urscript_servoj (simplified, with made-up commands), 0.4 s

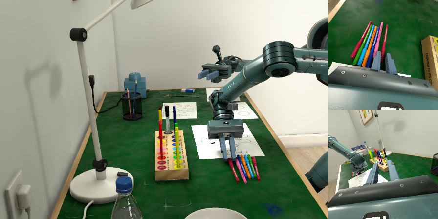R joints 31 54 -32 104 -48 29 -68, 539 -164 178, 54 84 0, 84 -54 -1, 26. L joints 100 8 -134 79 92 -98 -22, 487 218 20, -5 76 -65, 100 7 0, 14. Torso joints 265. Base. Camera 624 1404 594, 5 -94 -33, -100 -3 -4
right: servoj([0.5330, 0.9432, -0.5625, 1.8099, -0.8394, 0.5009, -1.1881])
right: rq_move(194)
left: servoj([1.7508, 0.1394, -2.3308, 1.3710, 1.6066, -1.7096, -0.3789])
left: rq_move(222)
set_torso([0.265])
set_base([0.000, 0.000, 0.0000])

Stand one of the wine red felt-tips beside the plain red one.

left: servoj([1.7517, 0.1382, -2.3317, 1.3705, 1.6089, -1.7101, -0.3793])
left: rq_move(255)
set_base([0.000, 0.000, 0.0001])
